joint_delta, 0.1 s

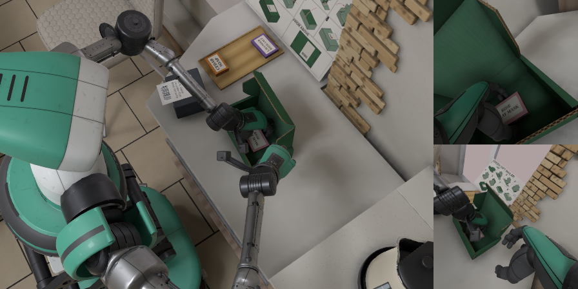R joints 145 67 -140 128 77 -35 42, 475 -159 918, 1 15 -99, 89 44 7, 45, tips 15 17 124, 24 77 125, 6 77 125, -10 40 66, -22 39 60. L joints 85 25 -102 96 35 -67 86, 538 2 738, 0 1 -100, -100 5 0, 65, tips 15 -8 125, 24 -86 125, 6 -88 125, -10 -41 60, -22 -41 54. Torso joints 198. Base. Camera 186 -527 2041, 16 39 -90, 88 -48 -5

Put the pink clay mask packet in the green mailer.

R500500500500500500500501t500500500i500500500m500500500r500500500l500500500 L508505507511510490494501t500501500i500500500m500499500r500501506l501502504 B500500500
